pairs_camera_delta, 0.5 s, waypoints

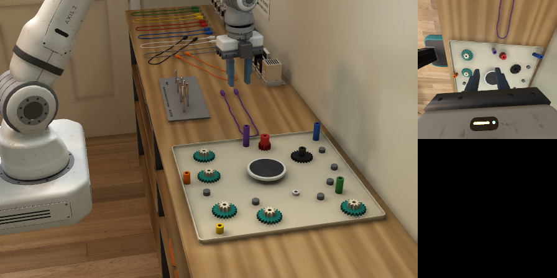R 78 -153 1526, 1 87 49, 94 -18 30, 35. Base. Camera 837, -1 -87 -49

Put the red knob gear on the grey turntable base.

position x=+17 y=+18 z=+12 rotation rx=+0.3 ry=-0.3 rz=-0.2 | base forward=+0 left=+0 turn_left=+0.0
